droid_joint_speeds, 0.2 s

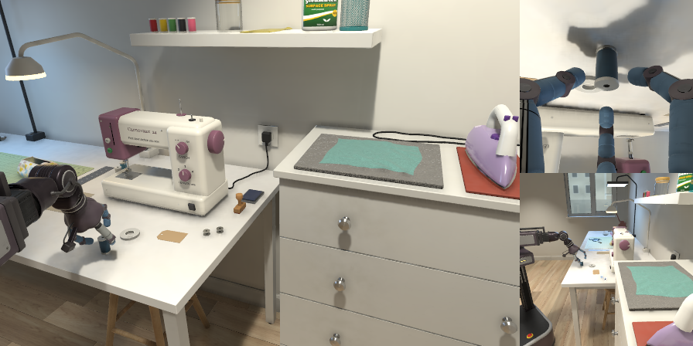R joints -63 2 26 0 -60 -60, 322 524 55, 23 44 -87, -57 78 24, 51, tips 0 -33 146, 29 17 146, -29 17 146. Torso joints 538. Camera 411 -395 579, 34 85 -40, 93 -38 -2

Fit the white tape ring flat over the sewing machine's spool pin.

[0.01, 0.001, -0.009, 0.00, 0.04, -0.01, 0.64, 0.000, 0.000, 0.000, 0.000, 0.000, 0.000, 0.000, 0.000, 0.000, 0.100]
